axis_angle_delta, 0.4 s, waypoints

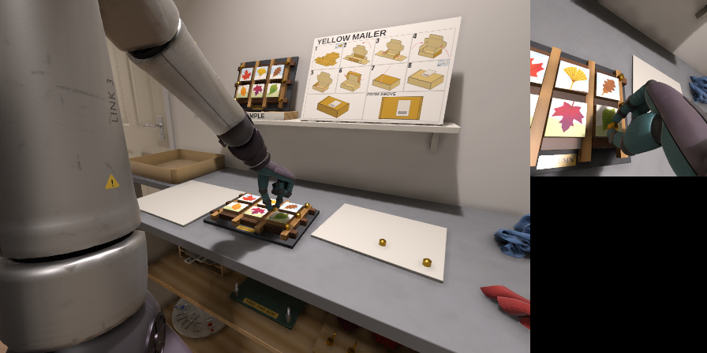R 487 144 899, 0 -1 -100, 98 -21 0, 3, tips 15 34 124, 16 58 125, 7 45 63, -10 43 56, -22 42 51. Base. Camera 46 -220 1153, 71 64 -30, 67 -75 -1

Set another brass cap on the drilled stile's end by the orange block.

position: -3.8 11.0 0.3; rotation: 0.02 0.02 1.00 16.5; gripper: 0.0; thumb: 0.2 1.1 -0.3; index: 0.2 -1.1 -0.4; middle: 0.0 0.0 0.0; ring: 0.0 0.0 0.0; little: 0.1 0.0 0.0
base: 0.0 0.0 0.0
